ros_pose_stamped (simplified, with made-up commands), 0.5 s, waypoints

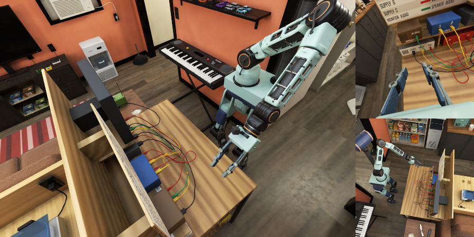R 532 292 213, 76 -1 -65, -1 -100 1, 48. Base. Camera 800 487 889, -32 -58 -74, -80 59 -11
pose: {position: {x: 0.5320, y: 0.2917, z: 0.2127}, orientation: {x: 0.908, y: -0.004, z: 0.420, w: 0.005}}
gripper: {position: 0.0483}
base: {forward: 0.0000, left: 0.0000, turn_left: 0.000}

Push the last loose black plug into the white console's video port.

finished: true
